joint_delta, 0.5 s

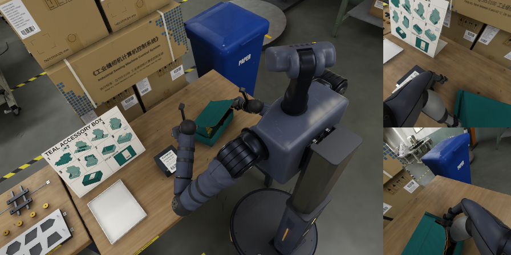R joints -2 16 -28 113 -17 -60 123, 521 -115 892, 61 59 -53, 51 -80 -30, 0, tips 16 37 124, 24 52 125, 9 53 126, -10 43 56, -22 42 51. L joints 17 38 -28 126 25 -88 109, 492 176 971, 24 -60 -76, -60 -71 36, 96, tips 15 10 123, 24 -102 126, 6 -104 125, -10 -40 66, -21 -39 59. Torso joints 780. Base. Camera -263 525 2047, 55 -28 -79, -60 -79 -14

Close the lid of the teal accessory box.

R502502500498507500498499t503520493i499496499m496484490r500499501l501499501 L740384418241645401302500t500501500i500498500m500499500r500500500l501500500 B500500500
